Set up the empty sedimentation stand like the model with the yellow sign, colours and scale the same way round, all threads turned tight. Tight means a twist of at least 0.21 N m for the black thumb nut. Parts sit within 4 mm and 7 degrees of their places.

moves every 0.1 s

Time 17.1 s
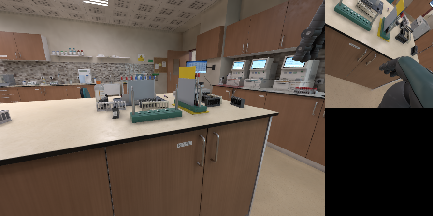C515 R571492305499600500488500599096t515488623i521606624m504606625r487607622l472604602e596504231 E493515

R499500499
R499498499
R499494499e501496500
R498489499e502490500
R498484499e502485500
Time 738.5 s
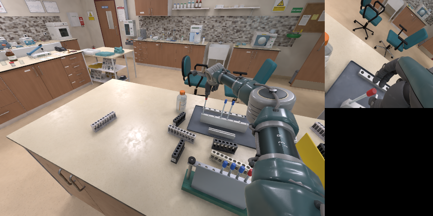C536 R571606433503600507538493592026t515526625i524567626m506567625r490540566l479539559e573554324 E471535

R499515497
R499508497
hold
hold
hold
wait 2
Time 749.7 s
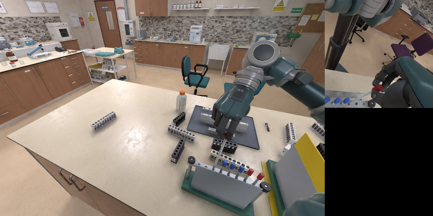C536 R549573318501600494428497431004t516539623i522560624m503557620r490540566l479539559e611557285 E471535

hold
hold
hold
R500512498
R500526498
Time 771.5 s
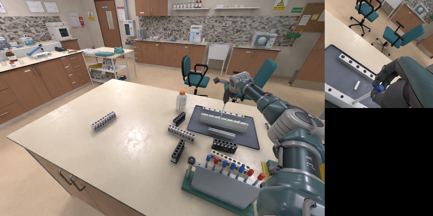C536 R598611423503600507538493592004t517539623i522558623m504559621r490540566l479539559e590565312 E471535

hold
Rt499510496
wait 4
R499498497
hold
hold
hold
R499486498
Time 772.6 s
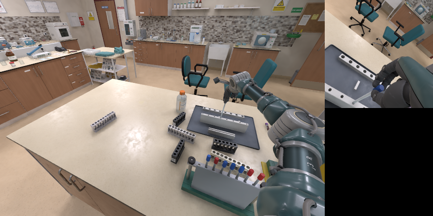C536 R598611423503600506538493592004t516540623i522558623m504560621r490540566l479539559e590565312 E471535

R499473498
R499466497
R499464497
R502460497
R506459497
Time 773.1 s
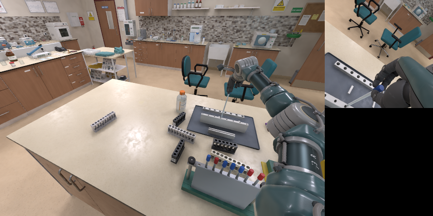C536 R599592423503600507538493592004t516540623i522558623m504560621r490540566l479539559e589561313 E471535

R514467495
R519478494
R515489495500499500500
hold
R499499498500500500500
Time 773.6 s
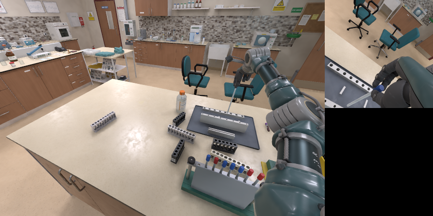C536 R605584422503600507537493593004t516540623i522558623m504559621r490540566l479539559e587557315 E471535

hold
hold
R493496487500492500500
R485494476500483500500
R481492466501477500500
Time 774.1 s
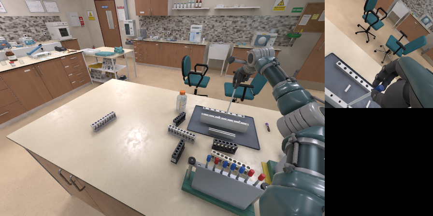C536 R601583416502600506522493597004t516540623i522558623m504559621r490540566l479539559e593559310 E471535

R477491463501473500500
R475491462500470500500
R473492462499470501500
R473492463499470501500
R474491463500470501500
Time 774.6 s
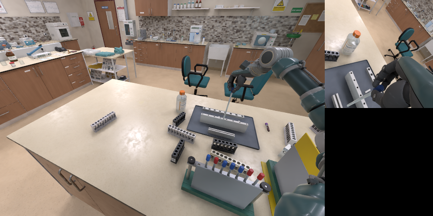C536 R588579397498600506470494595004t516540623i522558623m504559621r490540566l479539559e605558295 E471535

R474492462500470501500
R474492461500470501500
R474492461499470501500
R474492462499470501500e504502494
R474492463499470501500e503503497
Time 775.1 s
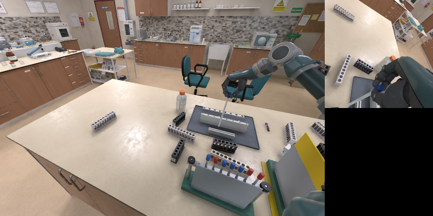C536 R575575378495600503426494566004t516540623i522558623m504559621r490540566l479539559e610557287 E471535

R474492463499469501500e501502499
R474492462499470501500e501501500
R474493462499470500500
R474493462500470500500
R473493462499470501500
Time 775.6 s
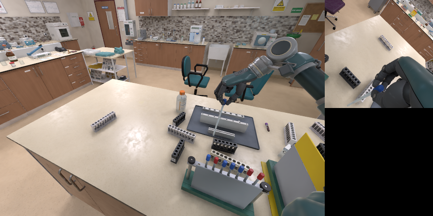C536 R562572359494600500402494518004t516540623i522558623m504559621r490540566l479539559e610558286 E471535

R473492462499470501500
R474492462499470500500
R474493462499470500500
R473494463499470500500
R473494463499470500500
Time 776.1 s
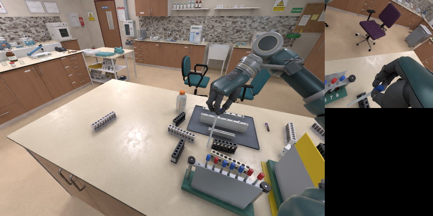C536 R548569339496600495407494465004t516540623i522558623m504559621r490540566l479539559e608558290 E471535

R474495463499471500500
R476497465499473500500
R479499469499476500500
R483502475499481500500
R488504482499486500500
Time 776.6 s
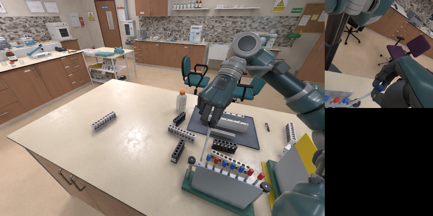C536 R538569324498600493430494429004t516540623i522558623m504559621r490540566l479539559e605558297 E471535

R493504489
R497501495500498500500
hold
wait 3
R499500499
hold
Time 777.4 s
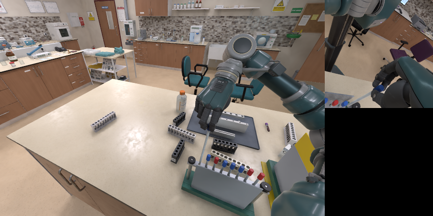C536 R537569323499600493432494427004t516540623i522558623m504559621r490540566l479539559e604558297 E471535

hold
R500500498
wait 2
R499500499
R499502501
R498504501499500500500
R499505500
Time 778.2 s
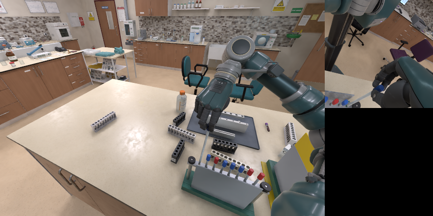C536 R537571324499600492432493427004t516540623i522558623m504559621r490540566l479539559e604558298 E471535

R499505499
R499505498
R499504498
R500502498
hold
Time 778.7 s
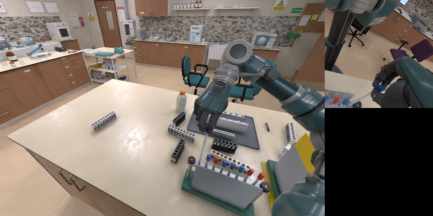C536 R537573324499600492432493427004t516540623i522558623m504559621r490540566l479539559e604558297 E471535

hold
R499512498
R499526498
R499535498
R499538498
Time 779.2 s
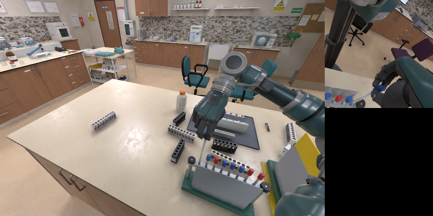C536 R537583324499600492432493427004t516540623i522558623m504559621r490540566l479539559e606558294 E471535

R499539499
R500539499
R500536499
R499531498
R499524498
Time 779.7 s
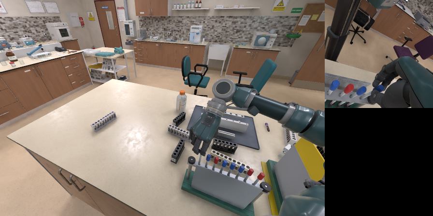C536 R537603324499600491433493427004t516540623i522558623m504559621r490540566l479539559e608559291 E471535

R499516498
R499507499
hold
hold
R499499498t499507497i500497499m500496498
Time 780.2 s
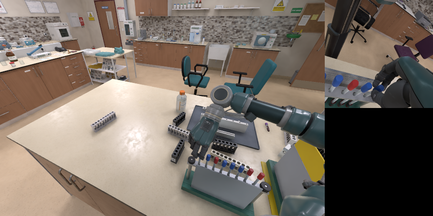C536 R537607324498600492433493427004t516540623i522558623m504559621r490540566l479539559e608559291 E471535

R499498498t500502499i500499499m500499499
R499497498t500499500i500501500m500501500
R499496498t500499500i500502500
R499493498t500498500i500502500m500502500
R500489499t500498500i500503500m500503500
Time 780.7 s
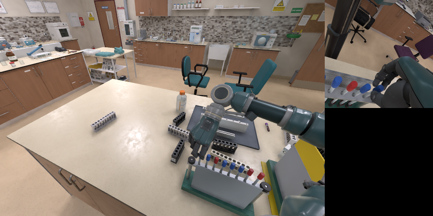C536 R536605324498600492433493427008t516538623i523559623m503561621r490540566l479539559e608559291 E471535

R505483502t500492500i500507501m500507501
R511477505t499484501i500513502m501514503
R519472510t499485501i501512502m502512503
R525469513t499489501m502507503
R528469515i501503501m502501501
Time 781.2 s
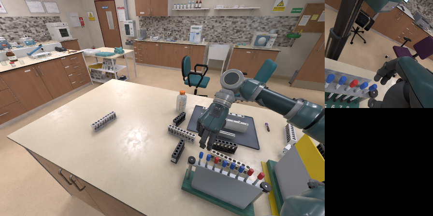C536 R544593328498600492432493427037t515522624i523573625m505575624r490540566l479539559e608558291 E471535

R527471515
R522476512t500499500m501499500
R516482508
R508491503
R502497500
